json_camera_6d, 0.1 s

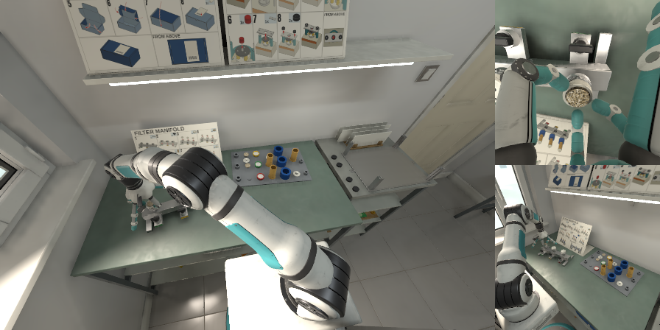R -427 170 792, 0 65 76, -88 -36 31, 42, tips 0 -31 133, 112 -36 130, 17 23 132, -17 23 132, -112 -36 130. Base. Camera 816, 0 -66 -75
{"arm": {"position": [-0.427, 0.170, 0.792], "rotation": [-0.475, 0.666, -0.575, -0.880, -0.360, 0.309], "gripper": 0.042, "thumb": [0.000, -0.031, 0.133], "index": [0.112, -0.036, 0.130], "middle": [0.017, 0.023, 0.132], "ring": [-0.017, 0.023, 0.132], "little": [-0.112, -0.036, 0.130]}, "base": [0.000, 0.000, 0.000]}

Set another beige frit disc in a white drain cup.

{"arm": {"position": [-0.427, 0.160, 0.782], "rotation": [-0.475, 0.666, -0.575, -0.880, -0.360, 0.309], "gripper": 0.042, "thumb": [0.000, -0.030, 0.133], "index": [0.112, -0.037, 0.130], "middle": [0.017, 0.023, 0.132], "ring": [-0.016, 0.022, 0.132], "little": [-0.112, -0.036, 0.130]}, "base": [0.000, 0.000, 0.000]}
